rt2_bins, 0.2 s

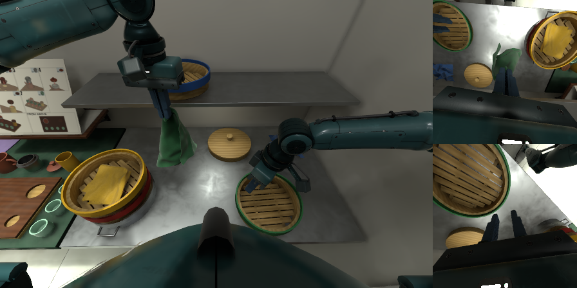R 355 -108 182, 1 26 -97, -77 62 16, 27. L 434 125 387, 0 -1 -100, 15 99 -1, 3. Base. Head 0 46. Camera 110 0 611, 70 0 -72, 0 -100 0

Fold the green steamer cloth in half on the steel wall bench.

0 128 128 128 128 128 128 193 127 127 135 128 128 153 245 128 128 128 128 128
